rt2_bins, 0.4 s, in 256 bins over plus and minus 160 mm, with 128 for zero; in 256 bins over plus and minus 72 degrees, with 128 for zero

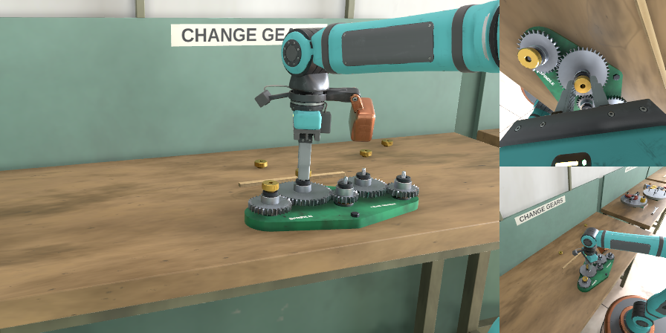R 478 50 80, 0 0 -100, 83 -55 0, 29. Base. Camera -344 660 408, 82 -49 -30, -51 -86 2

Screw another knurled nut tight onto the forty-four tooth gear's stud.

0 128 128 128 128 128 87 161 128 128 128
